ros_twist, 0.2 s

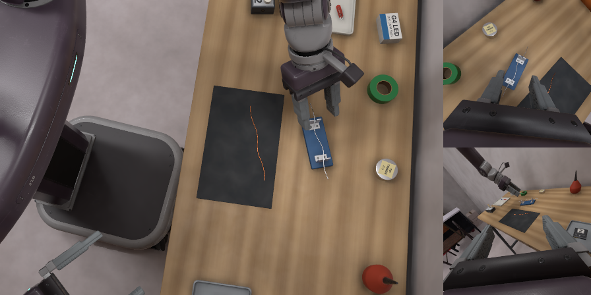R 269 -184 987, 58 79 -22, 76 -62 -21, 94. L 530 152 902, 36 -43 -83, -76 -65 1, 49. Camera 414 -114 1633, -5 22 -97, 97 24 0

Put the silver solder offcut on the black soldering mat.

right_twist: {linear: {x: 0.000, y: 0.000, z: 0.000}, angular: {x: 0.00, y: 0.00, z: 0.00}}
right_gripper: {position: 0.094}
left_twist: {linear: {x: 0.053, y: -0.053, z: -0.096}, angular: {x: 0.00, y: 0.00, z: 0.00}}
left_gripper: {position: 0.024}
